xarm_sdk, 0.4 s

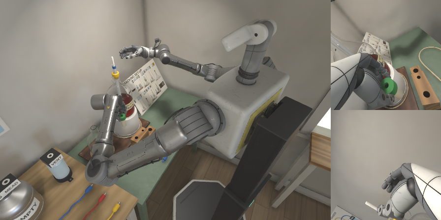R 743 77 563, -5 100 0, 100 5 0, 40, tips 14 23 134, 25 78 136, 7 79 135, -11 79 131. L 598 240 284, -3 -5 -100, -55 84 -3, 34, tips 14 -25 134, 26 -74 136, 7 -75 135, -11 -70 131. Base. Camera -186 598 1107, 54 -49 -69, -67 -74 0
right.set_servo_cartesian([743.5, 77.3, 563.4, -103.1, -89.9, 16.0])
right.set_gripper_position(326)
right.move_thumb(14.0, 22.5, 134.1)
right.move_index(24.8, 78.4, 135.7)
right.move_middle(6.5, 78.7, 135.4)
right.move_ring(-11.3, 79.4, 131.3)
left.set_servo_cartesian([597.5, 240.4, 284.2, -178.5, -3.1, -146.9])
left.set_gripper_position(279)
left.move_thumb(14.3, -24.5, 133.9)
left.move_index(26.1, -74.3, 135.9)
left.move_middle(6.5, -75.1, 134.9)
left.move_ring(-11.1, -69.5, 131.3)
base.move(0.0, 0.0, 0.0)

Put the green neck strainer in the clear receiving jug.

right.set_servo_cartesian([743.5, 77.2, 563.3, -92.0, -89.9, 4.8])
right.move_thumb(13.7, 22.0, 134.1)
right.move_index(24.8, 77.7, 135.6)
right.move_middle(6.2, 78.4, 135.4)
right.move_ring(-11.3, 79.3, 131.3)
left.set_servo_cartesian([628.6, 325.5, 330.8, -179.8, -1.8, -148.5])
left.set_gripper_position(161)
left.move_thumb(15.3, -42.5, 129.9)
left.move_index(23.6, -62.5, 132.8)
left.move_middle(6.5, -70.3, 133.3)
left.move_ring(-11.2, -69.4, 131.3)
